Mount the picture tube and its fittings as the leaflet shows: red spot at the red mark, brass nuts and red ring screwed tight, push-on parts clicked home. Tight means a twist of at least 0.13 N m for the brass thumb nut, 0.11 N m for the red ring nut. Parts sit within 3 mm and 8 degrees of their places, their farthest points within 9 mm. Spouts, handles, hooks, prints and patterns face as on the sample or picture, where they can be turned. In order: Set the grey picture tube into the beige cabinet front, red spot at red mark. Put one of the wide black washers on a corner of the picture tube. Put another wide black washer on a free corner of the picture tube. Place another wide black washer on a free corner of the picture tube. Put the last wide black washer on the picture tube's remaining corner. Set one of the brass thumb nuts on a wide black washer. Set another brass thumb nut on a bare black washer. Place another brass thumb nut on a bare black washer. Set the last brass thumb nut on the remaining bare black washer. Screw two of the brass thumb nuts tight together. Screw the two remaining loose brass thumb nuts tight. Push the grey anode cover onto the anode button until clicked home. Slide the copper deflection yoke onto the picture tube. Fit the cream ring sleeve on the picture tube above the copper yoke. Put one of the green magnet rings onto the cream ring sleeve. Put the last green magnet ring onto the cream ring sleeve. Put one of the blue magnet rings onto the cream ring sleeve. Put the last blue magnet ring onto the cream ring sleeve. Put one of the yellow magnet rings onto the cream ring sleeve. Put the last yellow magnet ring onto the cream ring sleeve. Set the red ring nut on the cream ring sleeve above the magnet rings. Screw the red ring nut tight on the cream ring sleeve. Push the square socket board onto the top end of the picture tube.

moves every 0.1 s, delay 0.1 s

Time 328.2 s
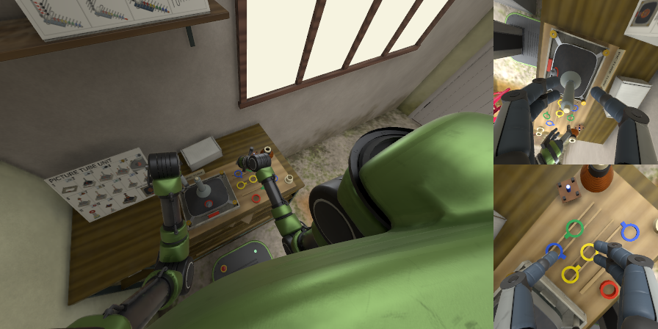C558 R507699371511593534595500469053t500464646i512535646m488534647e547658265 L434657326501600500440500580046t500531645i512469647m488469646e446655244

R543500560486514505500
R543500560486513506500
R544500560487512507500
R543501559487512507500
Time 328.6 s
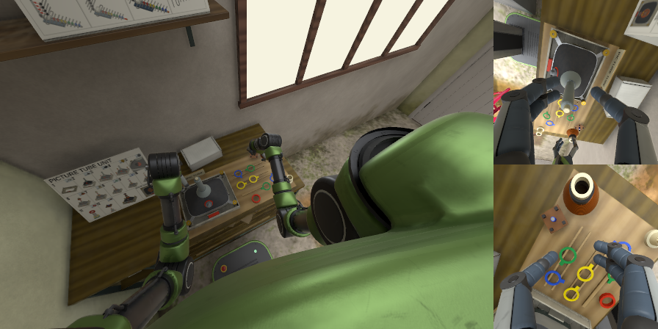C558 R523700392508599515588500453053t500464646i512535646m488534647e544654293 L434657326501600500440500580046t500531645i512469647m488469646e446655244

R540506553489510507500
R534512546491509506500
R523517530494506504500
R513518516
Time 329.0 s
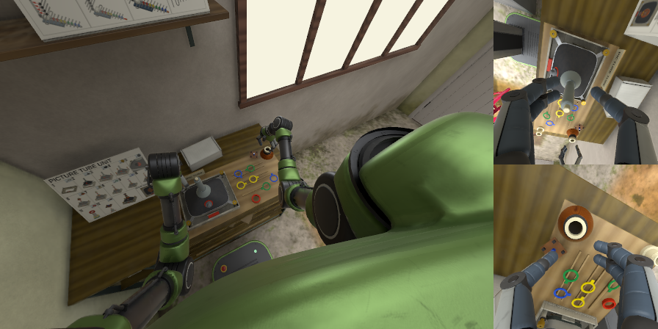C558 R534702407502600503583500444053t500464646i512535646m488534647e547648309 L434657326501600500440500580046t500531645i512469647m488469646e446655243

R505513505 L499499498500499500500
R501507501
hold
R499501499
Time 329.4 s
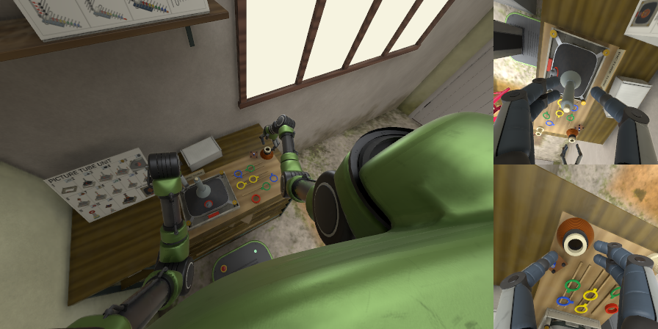C558 R538707411500600500581500442053t500464646i512535646m488534647e548645315 L434657326501600500440500580046t500531645i512469647m488469646e446655244

hold
hold
hold
hold
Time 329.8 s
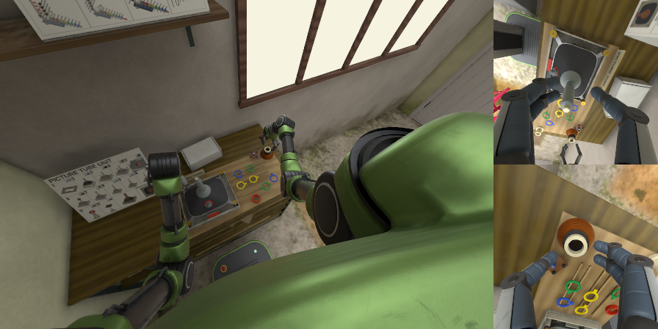C558 R537707411500600500581500442053t500464646i512535646m488534647e548645315 L434657326500600500440500580046t500531645i512469647m488469646e446655244

hold
hold
hold
R499498498 L499500498
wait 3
R499505498
R499511498
R499517498
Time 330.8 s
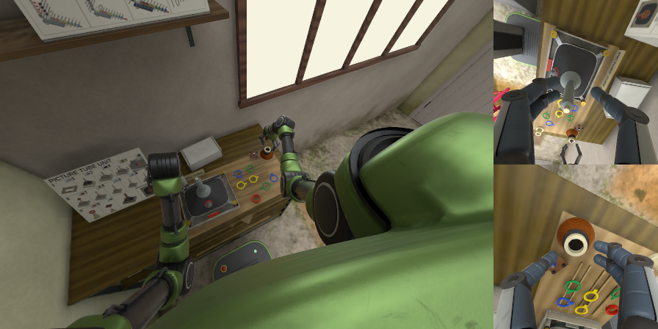C558 R537708411500600500581500442053t500464646i512535646m488534647e548645314 L434657326500600500440500580046t500531645i512469647m488469646e446655244

R499519499
R499518499
R499514499500500500500
hold
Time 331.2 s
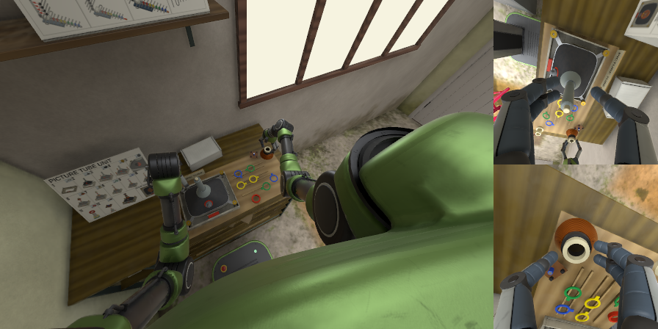C558 R537714411500600500581500442053t500464646i512535646m488534647e548644315 L434657326500600500440500580046t500531645i512469647m488469646e446655243

R499503498
hold
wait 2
R500499499t500504500i500496500m500496500
Rt500505500i500495500m500495500
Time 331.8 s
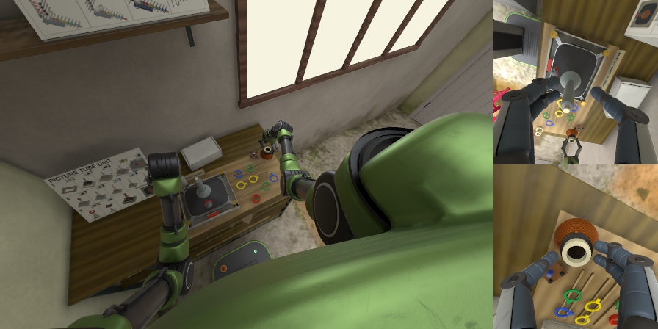C558 R537716411500600500581500442053t500464646i512535646m488534647e548644316 L434657326500600500440500580046t500531645i512469647m488469646e446655243

Rt500505500m500495500
Rt500505500i500495500m500495500
Rt500505500i500496500m500495500
Rt500505500i500496500m500495500
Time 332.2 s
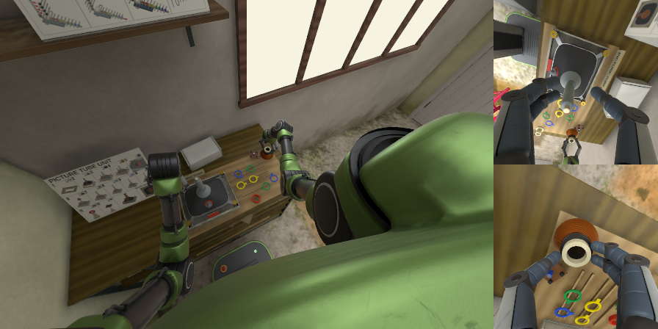C558 R537716411500600500581500442041t500471646i512529646m488529647e548644316 L434657326500600500440500580046t500531645i512469647m488469646e446655243

Rt500505500i500496500m500495500
Rt500500499i500499500m500499500
Rt500510497i500493499m500493498
Rt500520493i500486496m500485495
Rt500528489i500480494m500479493
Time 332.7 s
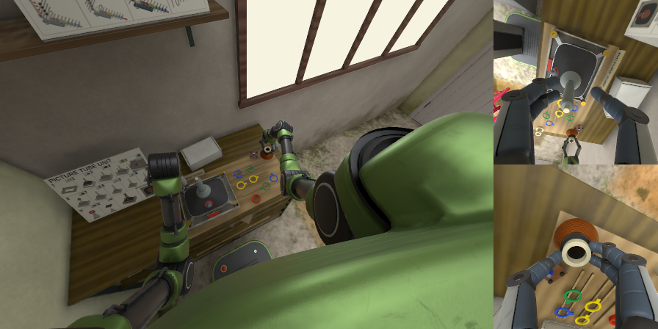C558 R537716411500600500581500442037t500473645i512527647m488526647e548644316 L434657326500600500440500580046t500531645i512469647m488469646e446655243

Rt500526489i500480493
Ri500479493m500479493
Rt500525490
R500499498
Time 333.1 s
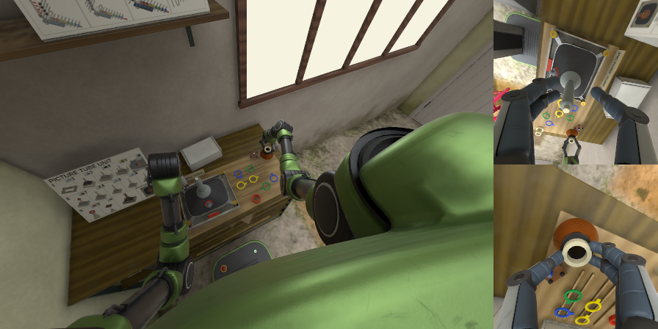C558 R537716411500600500581500442034t500475644i512527646m488525646e548644316 L434657326501600500440500580046t500531645i512469647m488469646e446655243

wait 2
R500490498 L491498496500498500500
R499480498 L482496493500496500500
R496464496 L467494488500491500500
R491450492500499500500 L456491484500488500500
R485439486500498500500 L448490481500485500500
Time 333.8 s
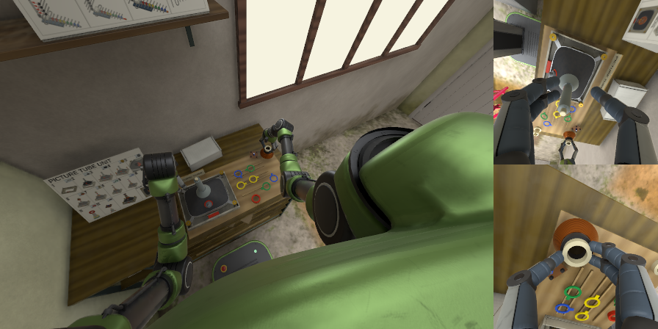C559 R536710410500600500581500442034t500475644i512527646m488525646e548645313 L427656324501600500435500576046t500531645i512469647m488469646e444655243

R479434481500497500500 L448490482500485500500
R476434477500497500500 L456492484500488500500
R474434475500497500500 L468494488500491501500
R473434474500497500500 L481496492
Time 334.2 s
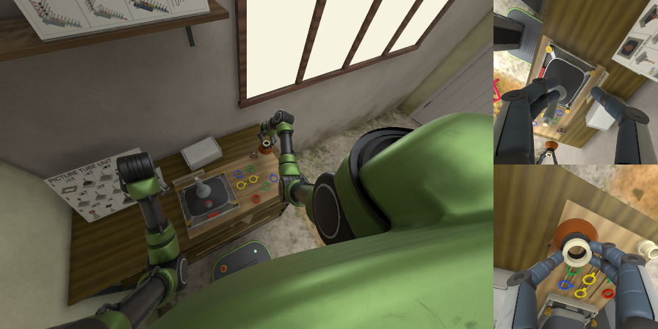C558 R530690405500600500583500444034t500475644i512527646m488525646e546648309 L412653319501600500424501565046t500531645i512469647m488469646e440654244

R472435474500496500500 L491498496
R471436473500495500500
R469437471499495500500
R467439469499495500500
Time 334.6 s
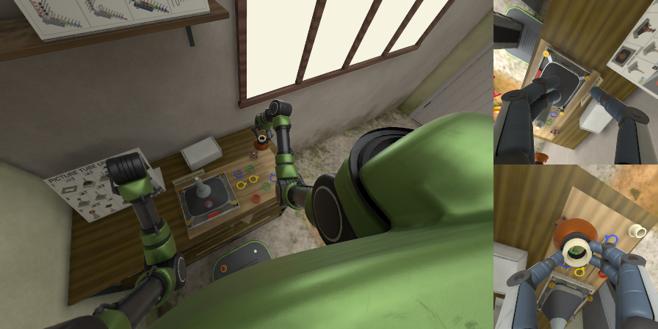C558 R521670397500600500585500448034t500475644i512527646m488525646e542648308 L409653318500600500422500563046t500531645i512469647m488469646e440654244

R464441468499494501500
R462445465500493501500
R459450463500492500500
R456457459500491500500
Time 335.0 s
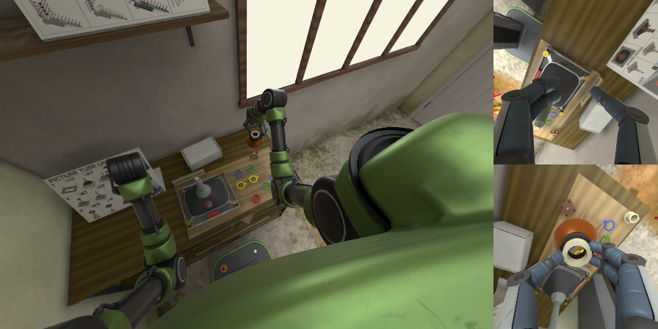C558 R510652387500600500589500454034t500475644i512527646m488525646e538647310 L409653318500600500422500563046t500531645i512469647m488469646e440654244

R452465456500489500500
R449475453499488500500
R447485451499487500500t500524491i500478492
R446493450499486500500
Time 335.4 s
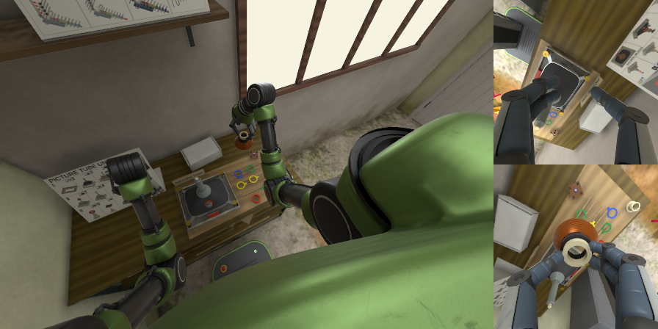C558 R497642376500600500593500463034t500475644i512527646m488525646e533646309 L409653318500600500422500563046t500531645i512469647m488469646e440654244

R446498450500486501500
R446501450500485501500
R446503450500485501500
R446504450500485500500
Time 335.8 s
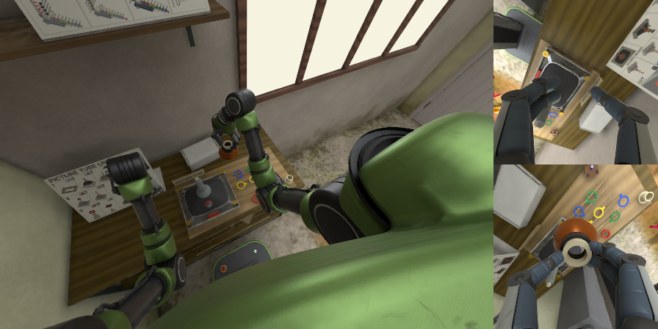C558 R480641360500600500597500477034t500475644i512527646m488525646e526648304 L409653318500600500422500563046t500531645i512469647m488469646e440654244

R447505450500486500500
R447506450499486500500
R448507451499486501500
R453508456499487501500
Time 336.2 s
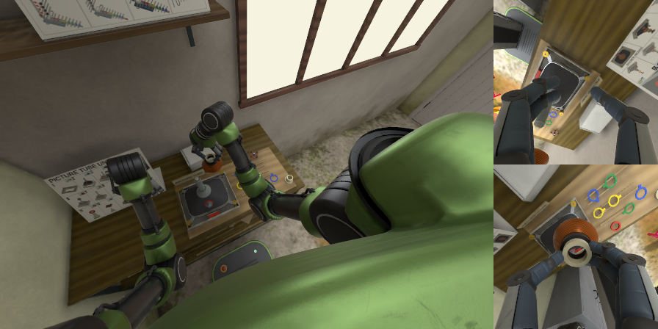C558 R460644343501600500600499495034t500475644i512527646m488525646e518648296 L409653318500600500422500563046t500531645i512469647m488469646e440654245

R461510463500489501500
R475518475
R488526486500496501500
R497527494
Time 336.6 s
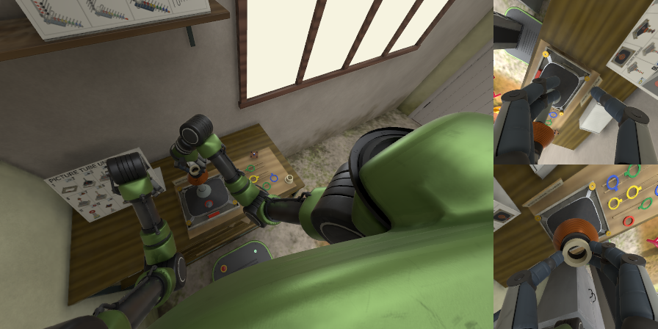C558 R448647333501600500600499506034t500475644i512527646m488525646e516648293 L409653318500600500422500563046t500531645i512469647m488469646e440654245

R501523498
R501515499
R501508500
hold
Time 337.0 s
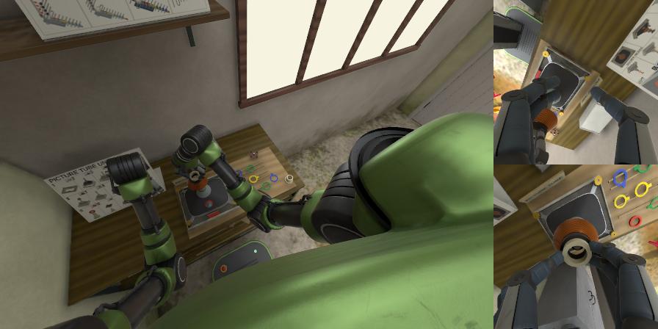C558 R447656332500600500600500508034t500475644i512527646m488525646e519651289 L409653318500600500422500563046t500531645i512469647m488469646e440654245

R501500499
hold
hold
hold
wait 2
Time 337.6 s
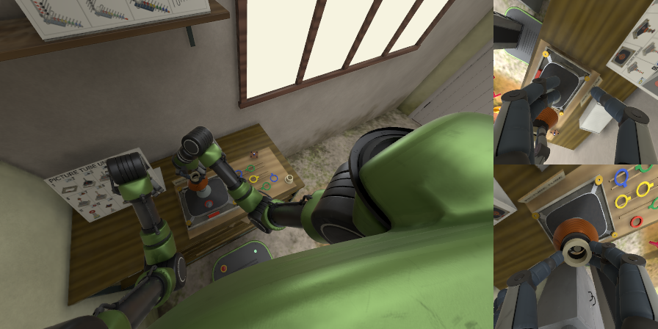C558 R447657332500600500600500508034t500475644i512527646m488525646e520651289 L409653318500600500422500563046t500531645i512469647m488469646e440654245

R502499499 L502499499
hold
Rt500523492i500477492
L502499499
R501498500
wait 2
R501500498502500498500
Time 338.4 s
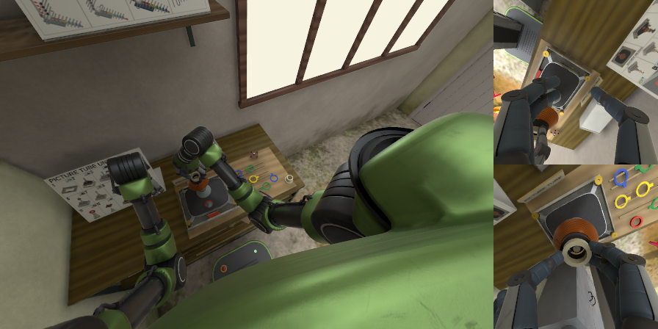C558 R447657332500600500600500508034t500475645i512526646m488525646e520651289 L409653318500600500422500563046t500531645i512469647m488469646e440654245

R501503498503500497500
R501506498503500497500
R500507498
hold
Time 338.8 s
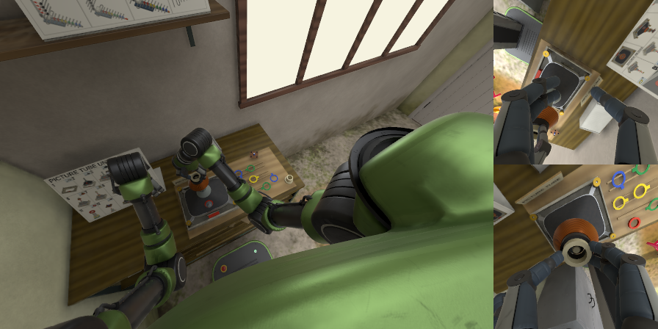C558 R447658332502600502600498508034t500475645i512526646m488525646e520651288 L409653318500600500422500563046t500531645i512469647m488469646e440654245

hold
R501499499
hold
hold
R501507499
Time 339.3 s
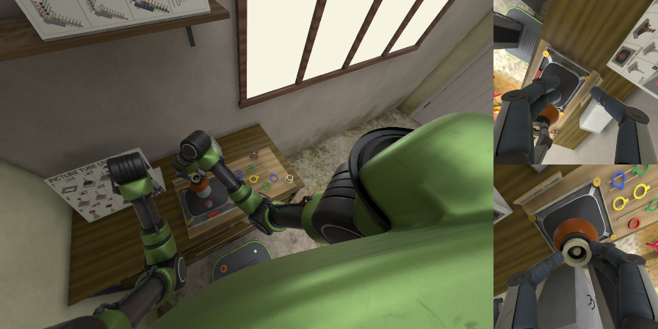C558 R447660332503600503600497507034t500475645i512526646m488525646e520651287 L409653318500600500422500563046t500531645i512469647m488469646e440654245

R501516499
R501527499
R501533499
R502536499
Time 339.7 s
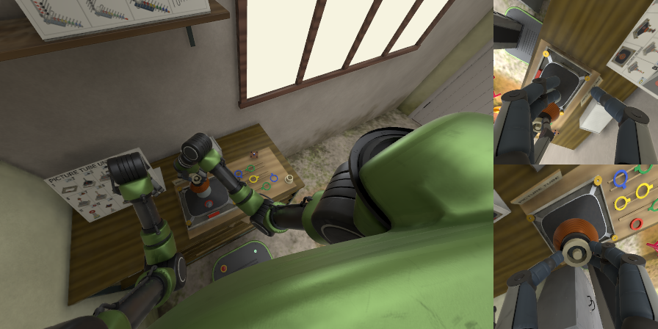C558 R447666332503600503600497508034t500475645i512526646m488525646e523653285 L409653318500600500422500563046t500531645i512469647m488469646e440654245

R502536499
R502534499
R501530499
R501523499
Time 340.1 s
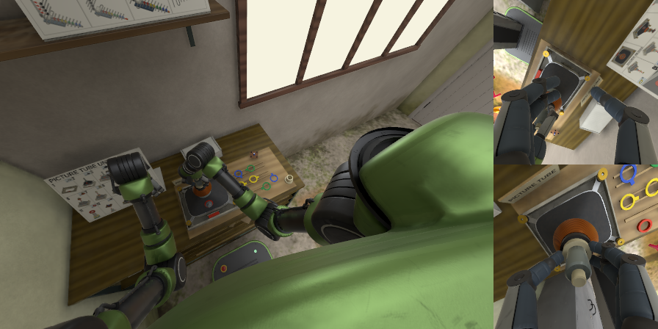C558 R447678332503600502600497508034t500475645i512526646m488525646e527654282 L409653318500600500422500563046t500531645i512469647m488469646e440654245

R501516499
hold
R501503499i500477490
hold
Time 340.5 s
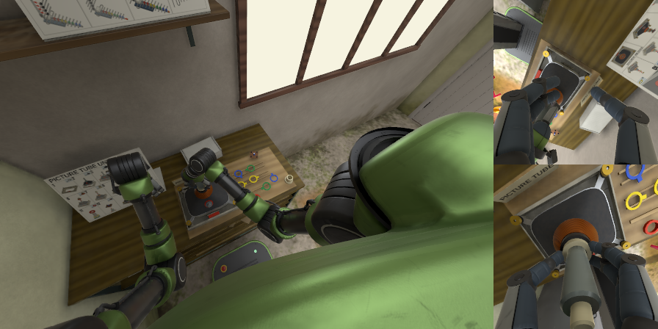C558 R447683332503600503600497508034t500475645i512526646m488525646e528655281 L409653318500600500422500563046t500531645i512469647m488469646e440654245

hold
hold
hold
hold
R501500499t500514496i500486495m500487496
